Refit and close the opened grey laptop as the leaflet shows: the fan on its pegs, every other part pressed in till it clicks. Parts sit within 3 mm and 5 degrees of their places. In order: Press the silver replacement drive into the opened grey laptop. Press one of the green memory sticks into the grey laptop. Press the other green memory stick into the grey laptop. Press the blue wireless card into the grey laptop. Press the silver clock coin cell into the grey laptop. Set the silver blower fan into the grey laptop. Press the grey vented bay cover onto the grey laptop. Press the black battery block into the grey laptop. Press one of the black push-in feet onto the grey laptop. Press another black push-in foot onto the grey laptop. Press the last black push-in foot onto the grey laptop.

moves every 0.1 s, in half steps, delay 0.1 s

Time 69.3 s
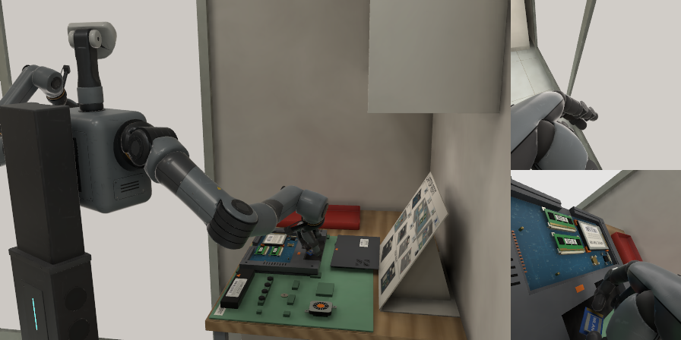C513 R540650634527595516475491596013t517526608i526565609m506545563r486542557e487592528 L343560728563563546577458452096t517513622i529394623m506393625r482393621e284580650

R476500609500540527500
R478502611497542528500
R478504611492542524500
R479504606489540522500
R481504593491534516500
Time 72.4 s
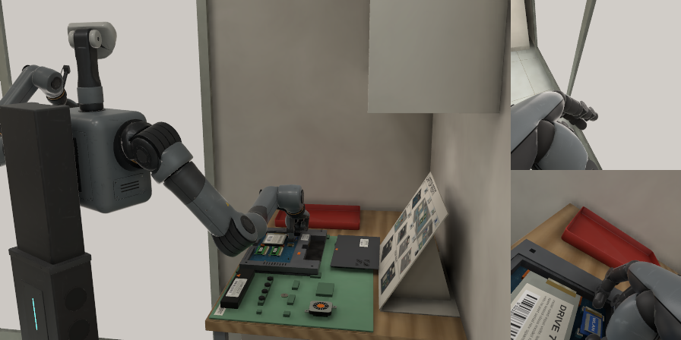C513 R530656678497599512536490593018t517523608i526569609m506545564r486542557e486613568 L343560728563562546577458452096t517513622i529394623m506393625r482393621e284580650

R500494500m500500506r500499505
R501490498t501500500m500500505r500499505
R502486501501500498500m500500504
R504486515507502490500
R504488528513502482500
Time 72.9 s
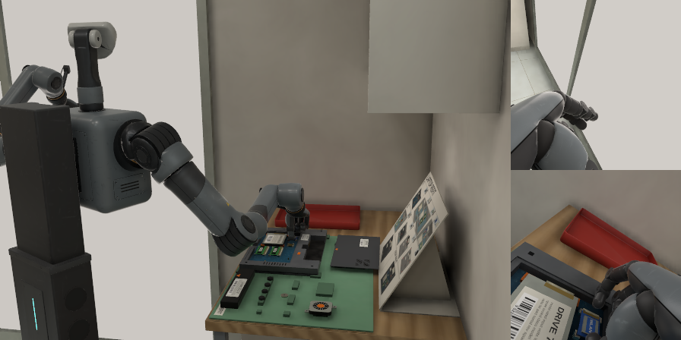C513 R530655678497599513536489593016t517524608i526569609m506544574r487540566e486613568 L343560728563563546577458452096t517513622i529394623m506393625r482393621e284580650

R503500527511500486500
R503510517507500490500
R502516507
R499518502
R500520500
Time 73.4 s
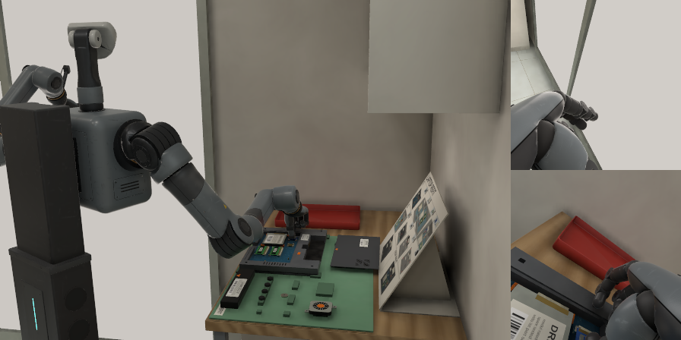C513 R532655684508598520535478591016t518524608i526569609m506544575r487540566e484615570 L343560728563563546577458452096t517513622i529394623m506393625r482393621e284580650

R500526500
R500528500
R502530501t499499502
R502530501
R503528500t499498503
R503520502
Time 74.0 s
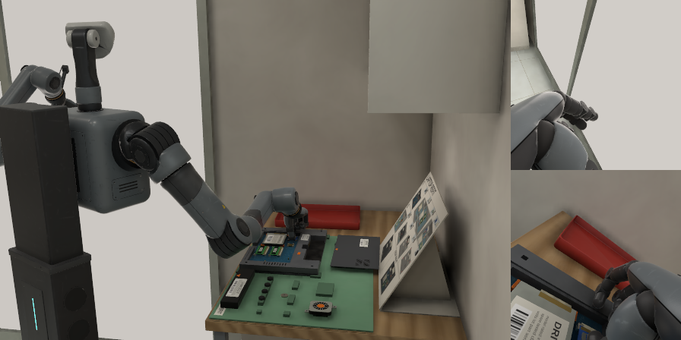C513 R531656683508598520535478591015t517525606i526569609m506544575r487540566e483615571 L342560728563562546577458452096t517513622i529394623m506393625r482393621e284580650

R503510502t500497504 L506500505
R503500500 L506500505
R503492500
R501492498t500498502
hold
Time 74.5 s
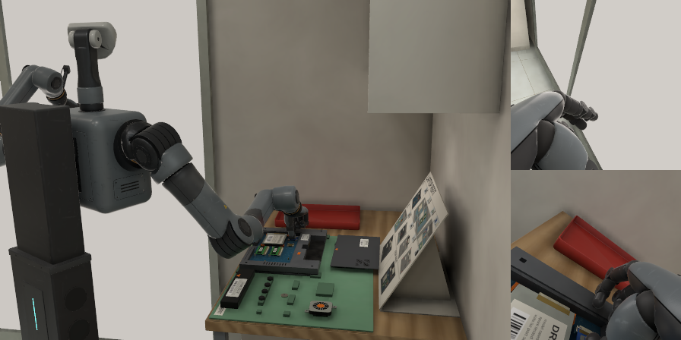C513 R531655684507598520535479591017t517523609i526569609m506544575r487540566e484615570 L343560728563563546577458452096t517513622i529394623m506393625r482393621e284580650

Rt500501499
hold
Rt500502498
hold
R500492497i500499500
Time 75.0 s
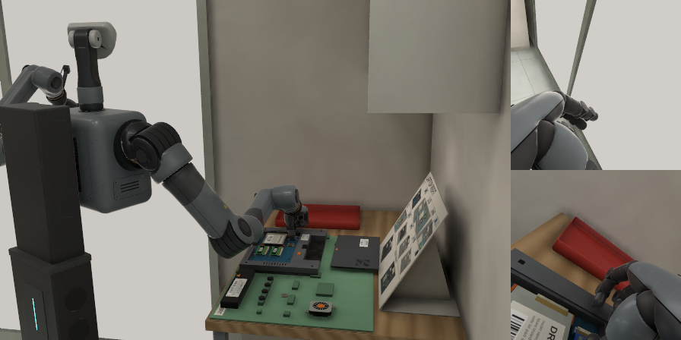C513 R531654684508598520535478591017t517523608i526569609m506544575r487540566e484615570 L343560728563562546577458452096t517513622i529394623m506393625r482393621e284580650

R498476489t501503499i500497499m500499499r500500499
R496468465t501500500i500499500m500499500r500500501
R492474434496500502500t501502499i500497499m500500499r500500499
R491480411493500502500t500501500i500499500m500500501r500500501
R489486397493500502500i500498500m500501500r500500499
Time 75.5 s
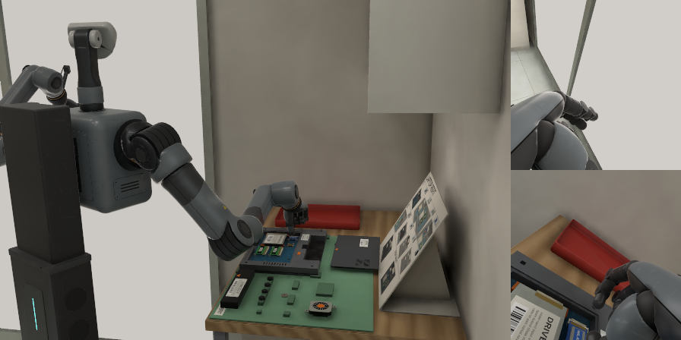C513 R530649676508598519535479591013t518525607i526567609m506544574r487540566e484614562 L343560728563563546577458452096t517513622i529394623m506393625r482393621e284580650

R490492393493500502500i500501501m500500501r500500501
R487494393493500502500
R487496393495500504500i500501500
R487498393495500504500
R487500393492500504500
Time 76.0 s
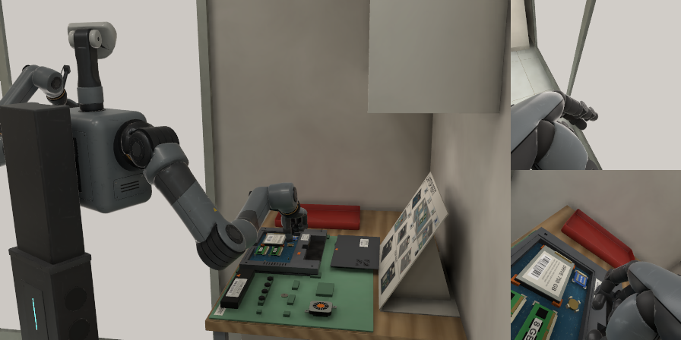C513 R527646648506599514536485592012t518527607i526567609m506544575r487540567e479608537 L343560728563562546577458452096t517513622i529394623m506393625r482393621e284580650

R488500392492498504500
R488502392493498502500
R487502393493500502500e451452429
R487504393492500504500
R488506392492500504500
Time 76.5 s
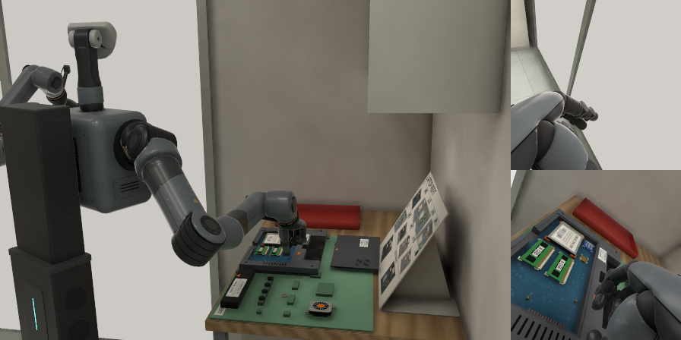C513 R523646619504600509535491593012t518526607i526567609m506544575r487540567e468596516 L343560728563562546577458452096t517513622i529394623m506393625r482393621e284580650

R488510392493500502500
R487512393493500502500
R488514402493500502500
R490516416495500504500
R493520435496500502500
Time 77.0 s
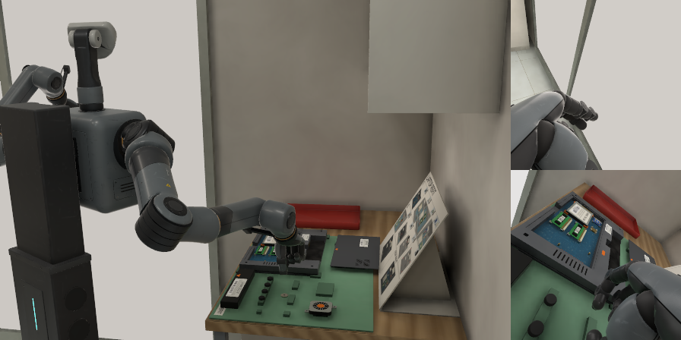C513 R520649591502600503535497594012t518527607i526567609m506544575r487540567e454581502 L343560728563562546577458452096t517513622i529394623m506393625r482393621e284580650

R495522456496500502500
R498518476
hold
hold
R500500500
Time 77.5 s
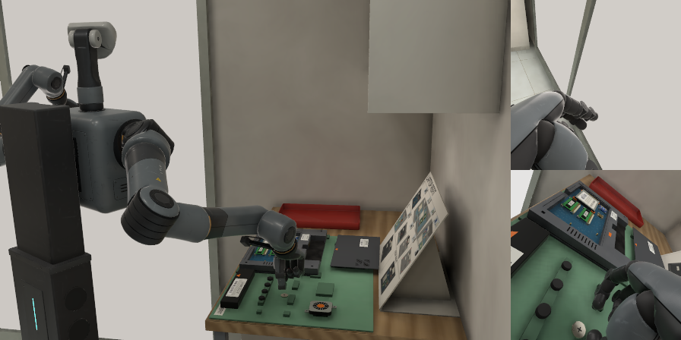C513 R519653580500600501535499594012t518526607i526567609m506544575r487540567e449578500 L343560728563562546577458452096t517513622i529394623m506393625r482393621e284580650

hold
R500508500
R499524502
R499534502
R502530501
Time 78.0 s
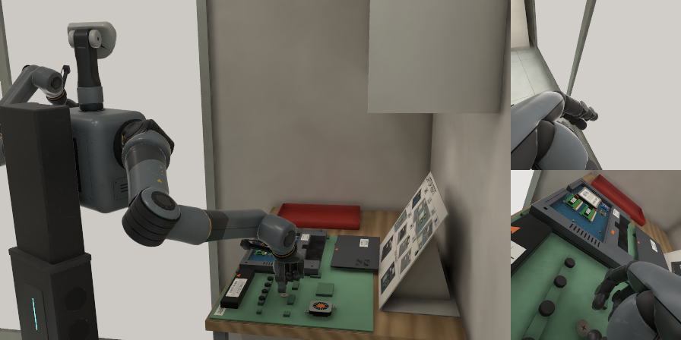C513 R518657581500600501535499594012t518526607i526567609m506544575r487540567e450579500 L343560728563562546577458452096t517513622i529394623m506393625r482393621e284580650

R502522501
R498518499
R498512499
R500506500
R502504501
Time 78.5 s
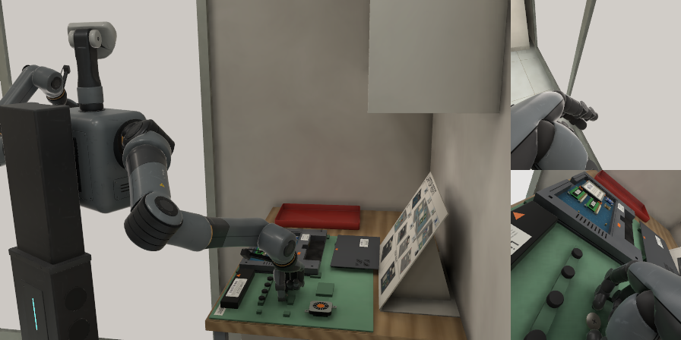C513 R519662581500600501535499594012t518526607i526567609m506544575r487540567e450581501 L343560728563562546577458452096t517513622i529394623m506393625r482393621e284580650

hold
R500502500
Rt500502501i500498501
Rt500505501i500496501
Ri500496500
Ri500495500
Ri500495500
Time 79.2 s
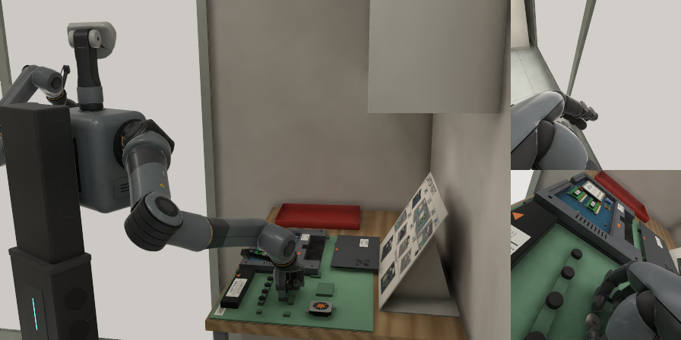C513 R519662581500600501535499594007t518530608i525563609m506544575r487540567e450582501 L343560728563562546577458452096t517513622i529394623m506393625r482393621e284580650

hold
Rt500498499i500499499
Rt500501498i500498498m500500498r500500498
Ri500497498m500500497r500500497
Rt500503499m500500497
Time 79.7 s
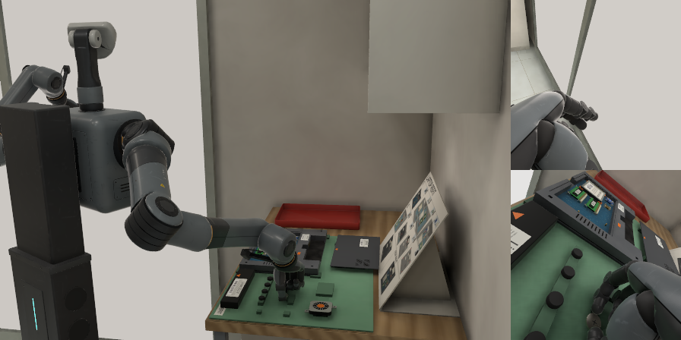C513 R519662581500600501535499594006t518529607i525560608m506544575r487540567e451582501 L343560728563562546577458452096t517513622i529394623m506393625r482393621e284580650

Rm500500497r500500497
Ri500496499m500500497r500500497
Rm500500497r500500497
R501500498m500500497r500500497
R501494498
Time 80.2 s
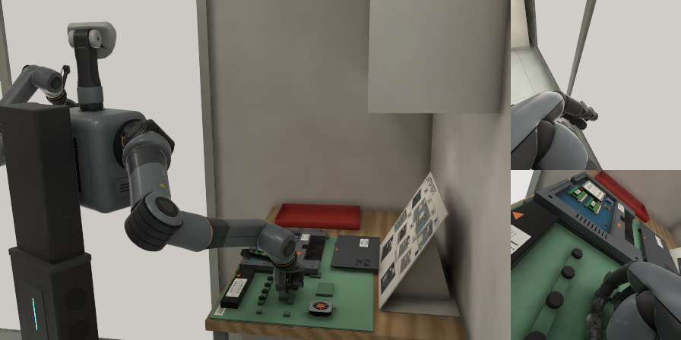C513 R519662581500600501535499594006t517530607i525560608m506544569r487540561e450582501 L343560728563562546577458452096t517513622i529394623m506393625r482393621e284580650

R500484500
R500474510t501505499i500496498m500500498r500501499
R502468521500500497500
R504468548501500488500i500495498m500500497r500501498
R505472574505500479500
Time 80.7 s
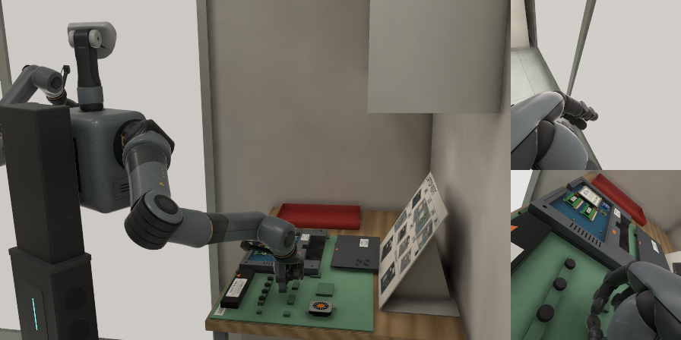C513 R519656584502600500535499594005t517530608i525560609m506544566r487541559e451580501 L343560728563562546577458452096t517513622i529394623m506393625r482393621e284580650

R505478594511500471500
R507482605517500467500m500501499r500501499
R506486609520498470500
R508492610521498475500
R511496610515498486500
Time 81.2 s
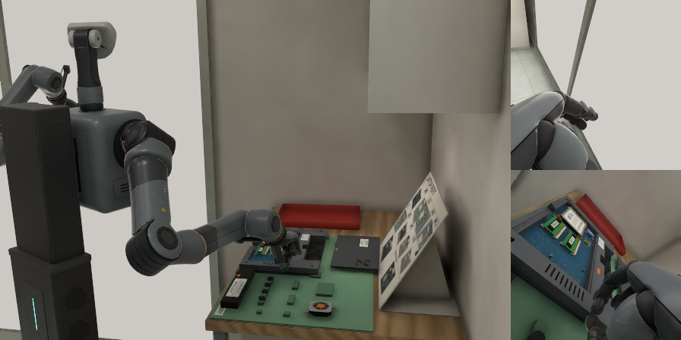C513 R522651610527595513532478592006t517530608i525559609m506545564r486543557e448599510 L343560728563563546577458452096t517513622i529394623m506393625r482393621e284580650

R512496611511498498500e525572581
R514496612504498511500e552560588
R514498612495500521500
R514500615484500528500
R516502613479500532500
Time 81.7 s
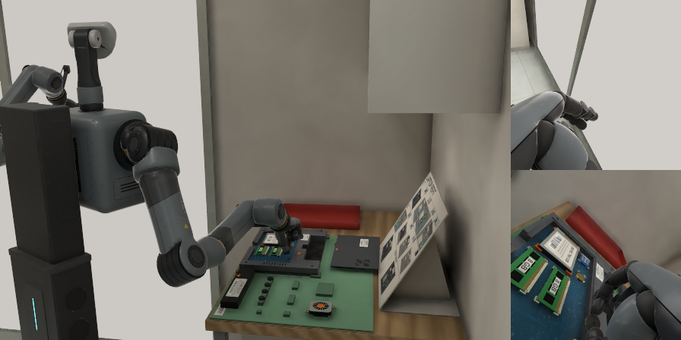C513 R525650641520597516533478592006t517530608i525559609m506545564r486543557e458617533 L343560728563562546577458452096t517513622i529394623m506393625r482393621e284580650

R513502600480500527500
R509504582483500520500
R506508556489500512500
R505508536495500506500
R503506517
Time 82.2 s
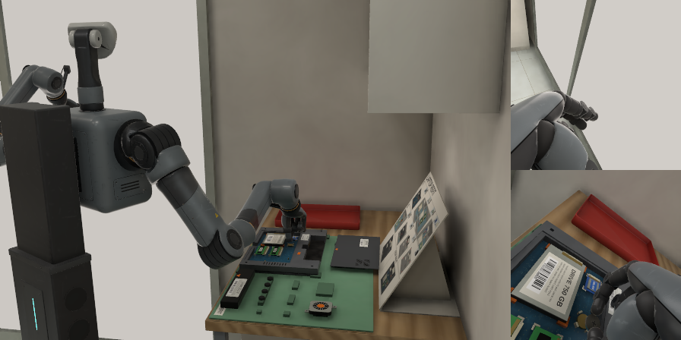C513 R527652662501600500536499593006t517530608i525559609m506545564r486543557e478618560 L343560728563563546577458452096t517513622i529394623m506393625r482393621e284580650

hold
hold
R500500500
hold
R500506503500500497500
R500512503
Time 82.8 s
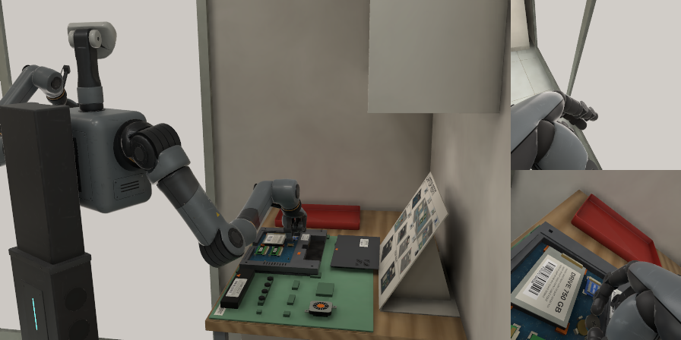C513 R527653663500600500536499593006t517530608i525559609m506545564r486543557e478618562 L343560728563562546577458452096t517513622i529394623m506393625r482393621e284580650

R499514502
R500512500
R500510500
R500508500
R500506500
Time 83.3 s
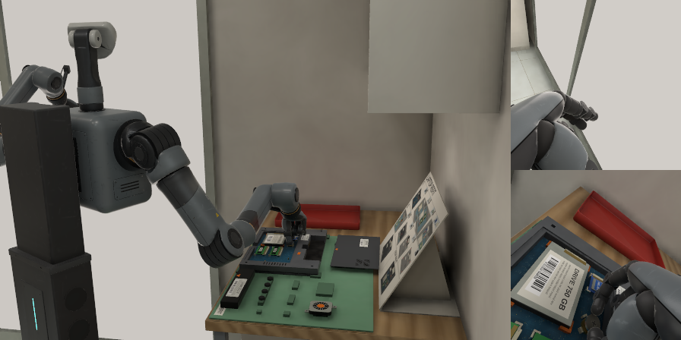C513 R528656664501600500536499593006t517530608i525559609m506545564r486543557e478618562 L343560728563562546577458452096t517513622i529394623m506393625r482393621e284580650

R500504500t501504498i500497499
Rt500501500i500499500
R500502500t500499500i500501500
Rt500498500
Rt500497500i500503500
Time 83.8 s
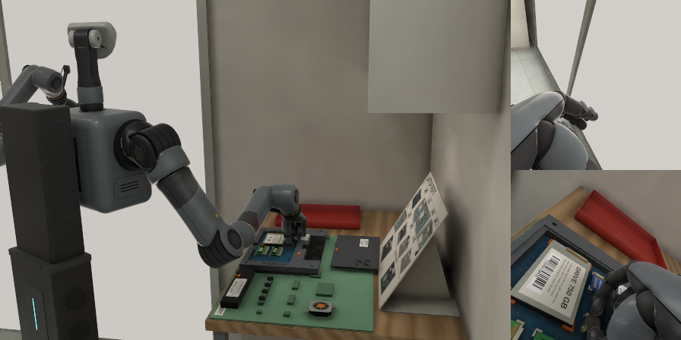C513 R528657664501600500536499593006t517530608i525560609m506545564r486543557e478618562 L343560728563562546577458452096t517513622i529394623m506393625r482393621e284580650

hold
Rt501500500i500503500m500499504r500499503
Rt500501500m500499507r500498506
R500498500m500499507r500498507
R500496500t500501500m500500506r500499505
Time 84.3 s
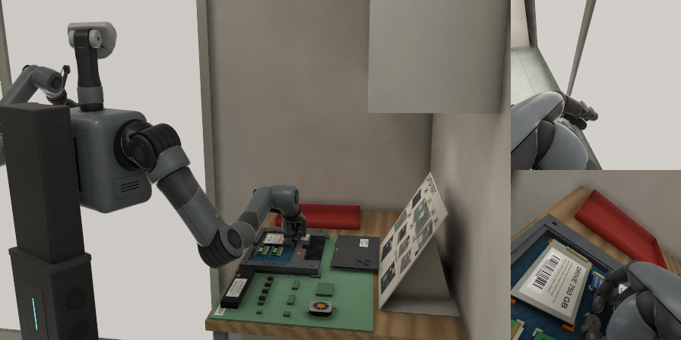C513 R528657664501600500536499593009t517528608i525563609m506544567r487541560e477618562 L343560728563562546577458452096t517513622i529394623m506393625r482393621e284580650

R500494500m500500504r500500504
R500490500m500500503
R500488497497500500500
R498488489485500506500
R500492480473500513500
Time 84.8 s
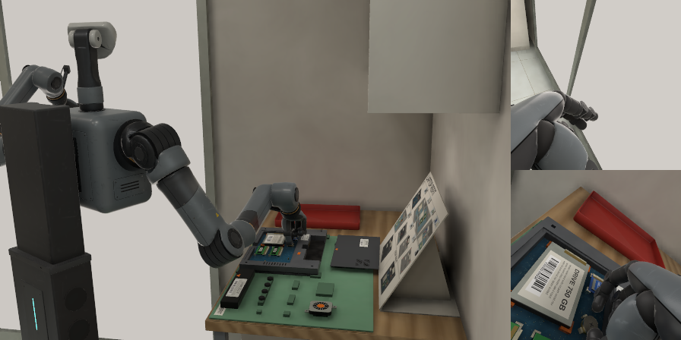C513 R527655664501600500536500593008t517529608i525564609m506544574r487541566e478618562 L343560728563562546577458452096t517513622i529394623m506393625r482393621e284580650

R500498480473500513500
R499506484478500509500
R499512492488500506500
R500516497
R498518499
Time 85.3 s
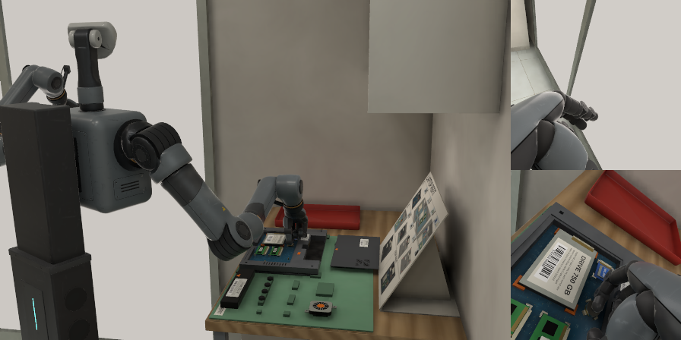C513 R527656659493598481535521591008t517529608i525563609m506544574r487541566e483615566 L343560728563563546577458452096t517513622i529394623m506393625r482393621e284580650

R500522497
R500524497497500500500i500502502
R498524496i500503504
R499524494i500505505
R498520493
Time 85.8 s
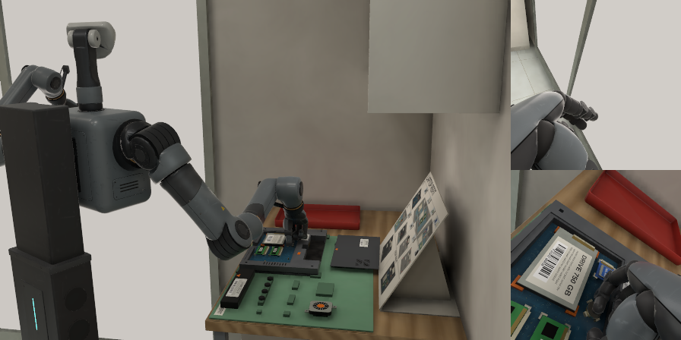C513 R527657660493598482535520592006t517529608i525560606m506544574r487541566e483615567 L343560728563562546577458452096t517513622i529394623m506393625r482393621e284580650

R499514492i501507506
R499502492i501508507
R498484493i501508506
R500470497
R500474500
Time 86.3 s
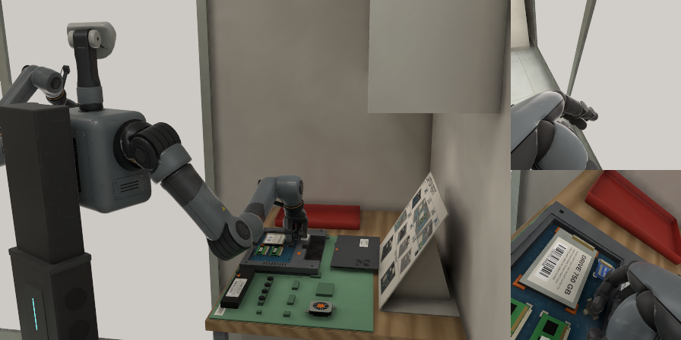C513 R527655659492598481535521591009t517529608i526565611m506544574r487541566e483615566 L343560728563562546577458452096t517513622i529394623m506393625r482393621e284580650

R500488500i500497498
Ri500496497
Ri500496497
hold
Rt500498503i500504505m500500504
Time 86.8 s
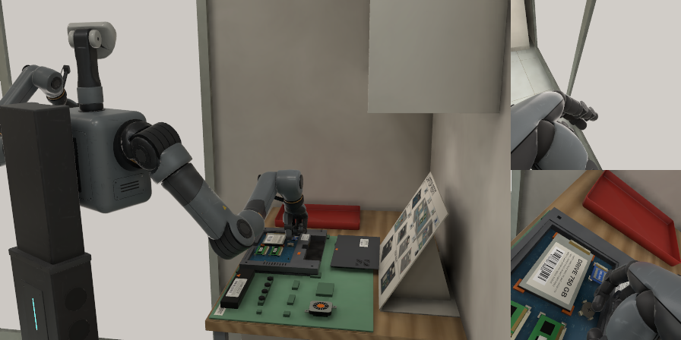C513 R527652659492598480535521591009t517529608i526564609m506544574r487541566e484614567 L343560728563562546577458452096t517513622i529394623m506393625r482393621e284580650

Rt499487512i501517514m500506523
Rt499471515i503532515m500529543
Rt500467511i503532508m500554543
Rt501472502i502524500m500552525
Rm500537506
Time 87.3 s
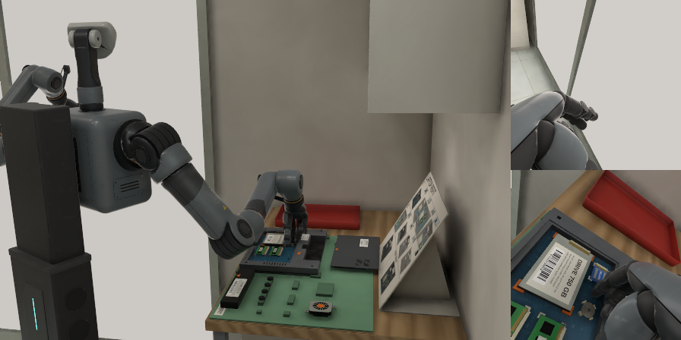C513 R527652659493598480535521591063t516503624i528595626m506570618r487541566e484614567 L343560728563562546577458452096t517513622i529394623m506393625r482393621e284580650

Rt500493498m500533501
Rm500533499
Rm500533497
Rt500502501i500499500m500525498
R508510493496504502500t500513502i499494501m500499500
